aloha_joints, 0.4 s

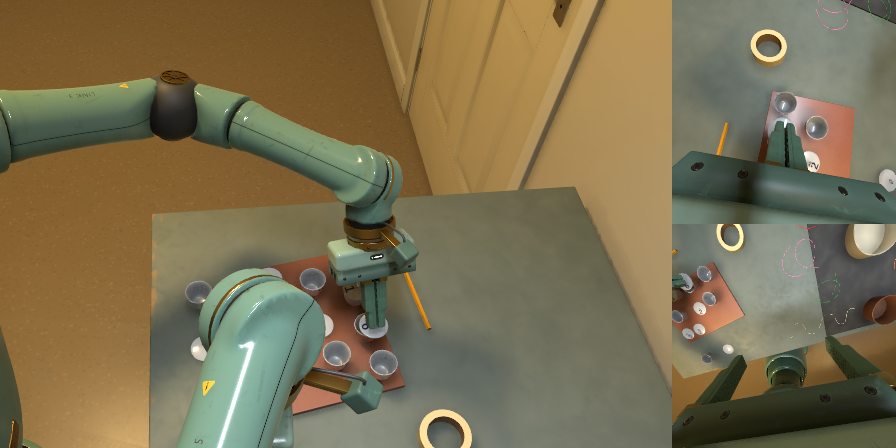R joints 125 27 -94 100 -105 115 -146, 465 -94 281, 0 0 -100, 0 -100 0, 110. L joints 82 33 -72 70 119 -84 -24, 628 148 83, 10 -49 -87, -98 -20 0, 2. Torso joints 265. Camera 463 -356 951, 11 61 -79, 99 -8 8
[1.434, 0.576, -1.255, 1.216, 2.074, -1.461, -0.421, 0.02, 2.179, 0.476, -1.639, 1.740, -1.841, 2.000, -2.540, 1.00, 0.265]

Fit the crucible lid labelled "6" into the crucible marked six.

[1.415, 0.606, -1.247, 1.226, 2.080, -1.462, -0.448, 0.00, 2.180, 0.476, -1.639, 1.740, -1.841, 2.000, -2.540, 1.00, 0.265]
